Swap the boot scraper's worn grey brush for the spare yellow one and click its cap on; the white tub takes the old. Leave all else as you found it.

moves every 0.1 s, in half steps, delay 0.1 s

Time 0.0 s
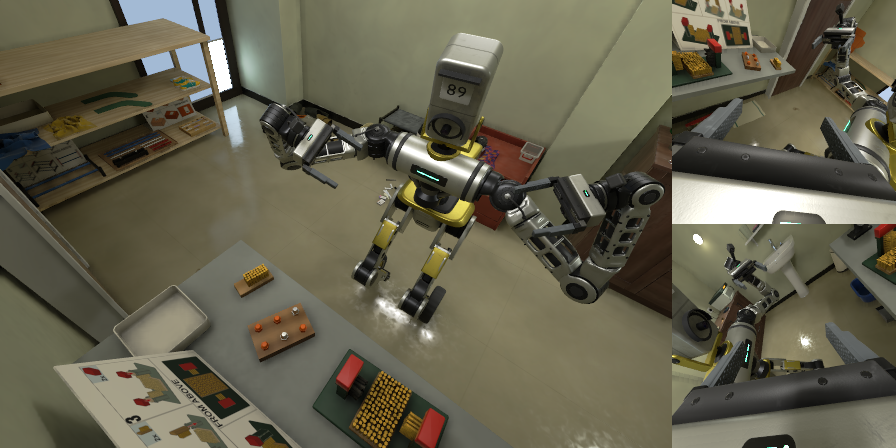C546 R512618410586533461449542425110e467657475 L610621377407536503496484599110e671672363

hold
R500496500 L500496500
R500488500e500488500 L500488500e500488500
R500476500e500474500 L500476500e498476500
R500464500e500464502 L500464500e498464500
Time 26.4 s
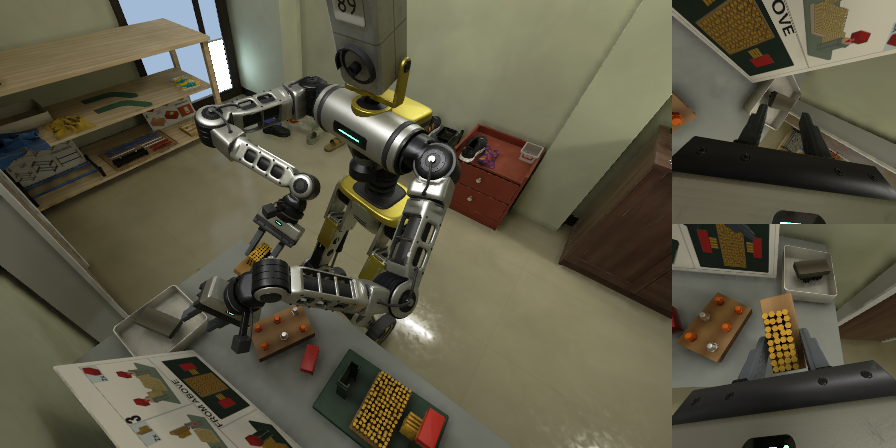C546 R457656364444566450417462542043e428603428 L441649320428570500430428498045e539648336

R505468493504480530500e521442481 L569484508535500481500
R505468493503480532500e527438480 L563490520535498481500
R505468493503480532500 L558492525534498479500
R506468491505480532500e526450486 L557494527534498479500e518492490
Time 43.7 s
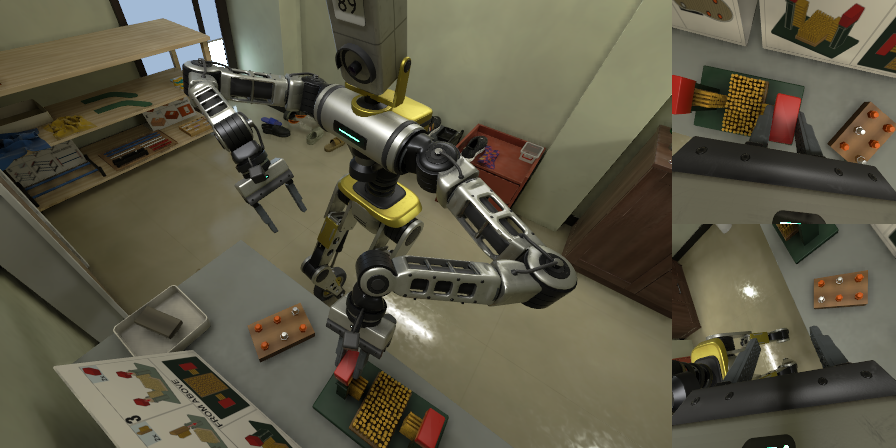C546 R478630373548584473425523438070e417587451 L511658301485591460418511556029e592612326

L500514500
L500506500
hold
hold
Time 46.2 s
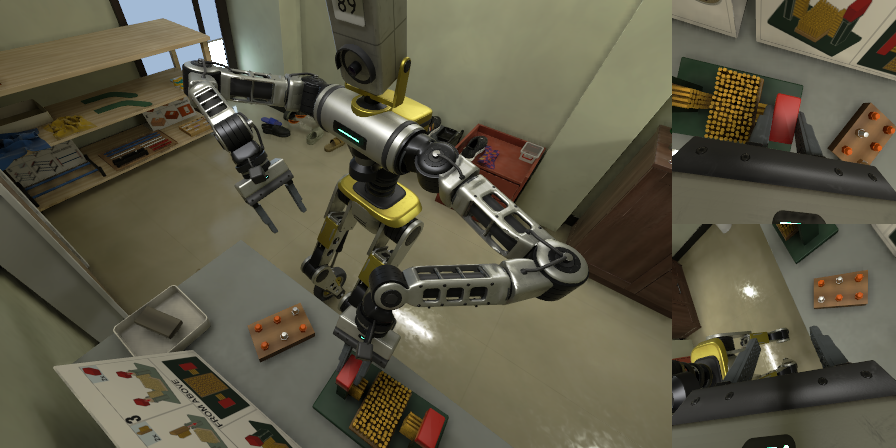C546 R478630373548584473425523438070e417587451 L512665301474589461417500556029e598611329

hold
hold
L500500500
L500498500
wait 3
L500498500500500500531
hold
hold
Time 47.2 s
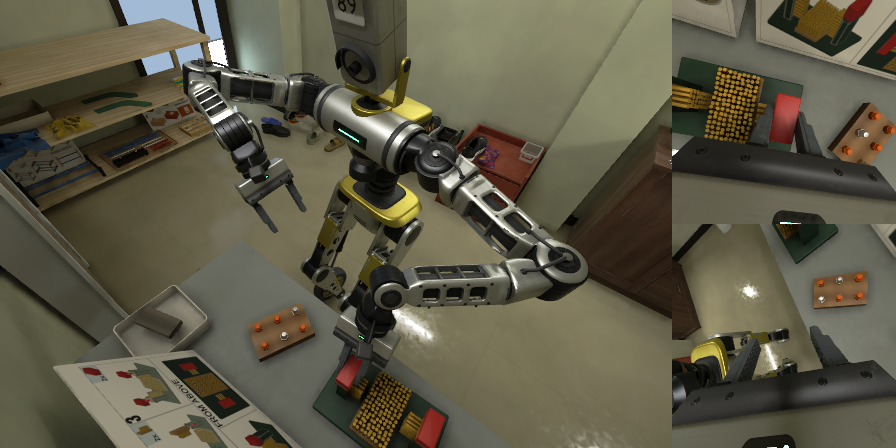C546 R478630373548584473425523438070e417587451 L512665301474589461417500556041e598611329

hold
L500498502
L503490505
L508476511
L514454520
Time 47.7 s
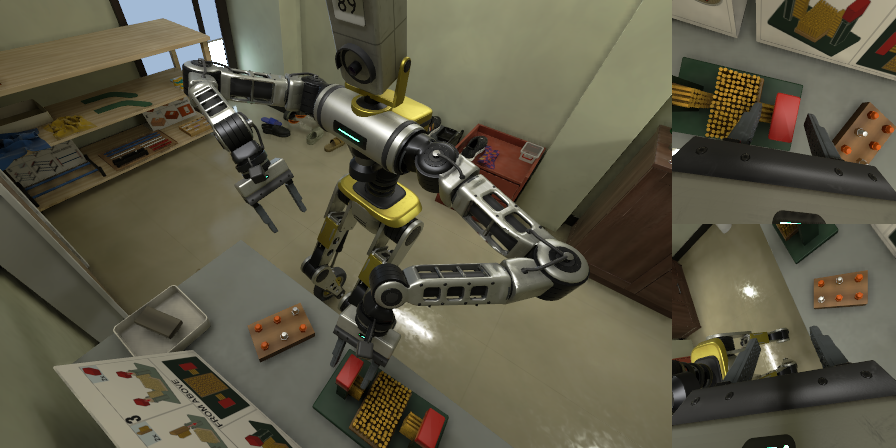C546 R478630373548584473425523438070e417587451 L512663302474589462417500556060e599610330

L520434528
L521426532
L521430530
L515446523
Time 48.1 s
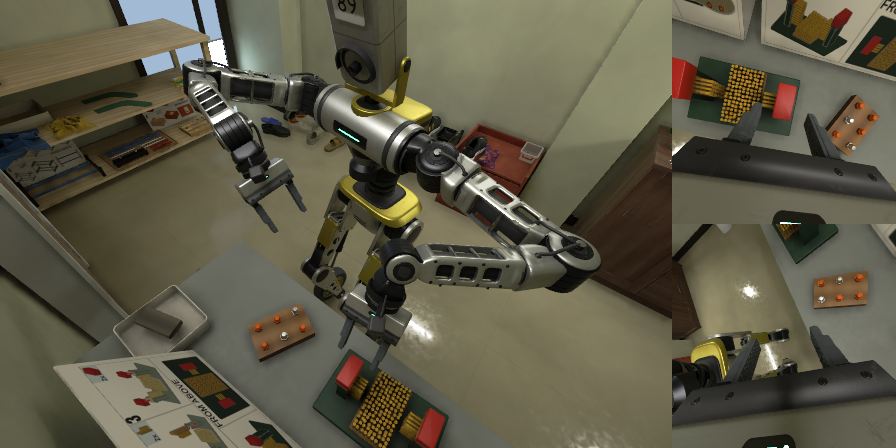C546 R478630373548584473425523438070e417587451 L516649308474588461417500556060e603606332

L509466514
L506484507
L502496502
hold
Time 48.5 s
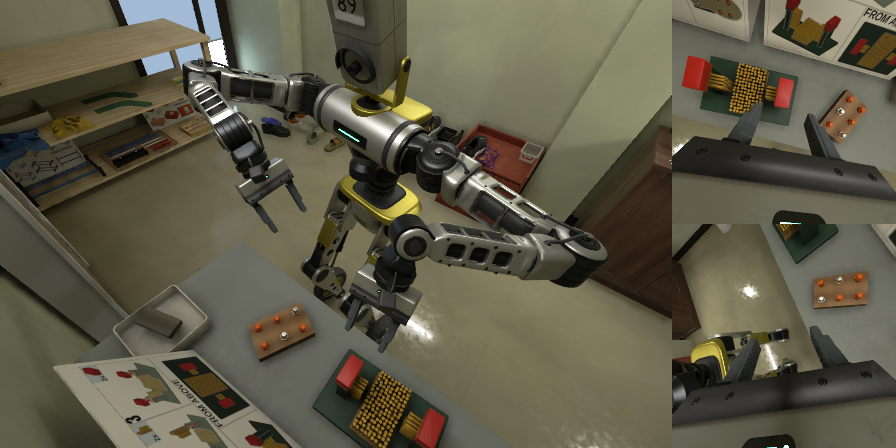C546 R478630373548584473425523438070e417587451 L518642311474589462417500556060e604605333

hold
hold
hold
hold
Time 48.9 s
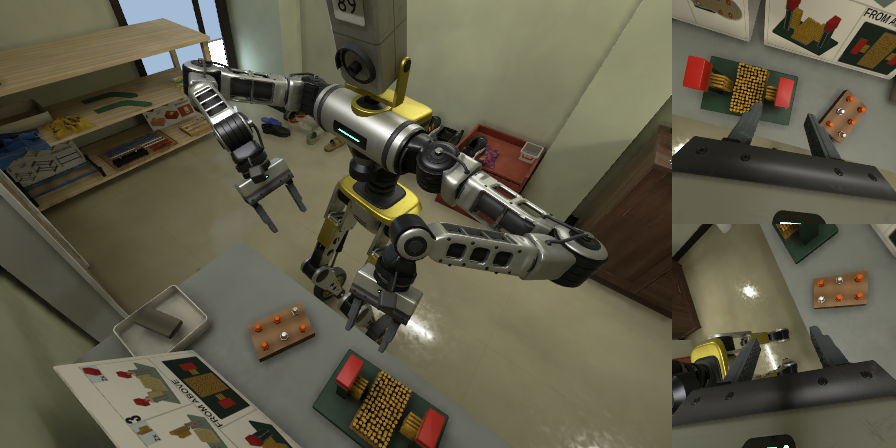C546 R478630373548584473425523438070e417587451 L518642311474589462417500556060e604605333

hold
hold
hold
hold
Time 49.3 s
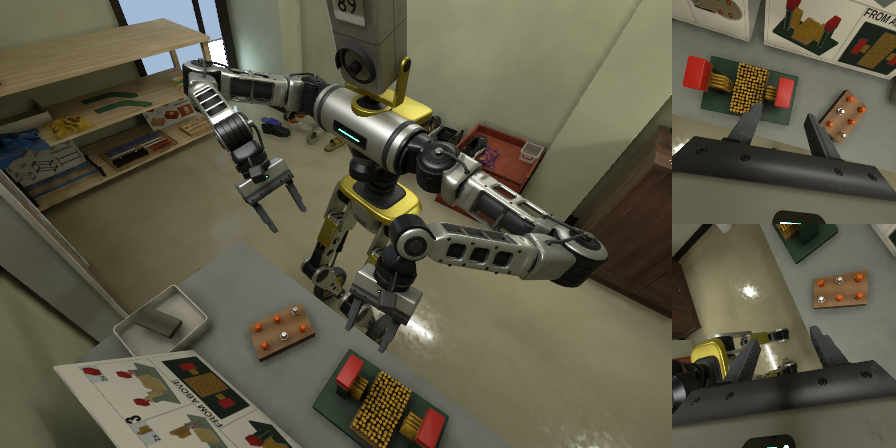C546 R478630373548584473425523438070e417587451 L518642311474589462417500556060e604605333

done
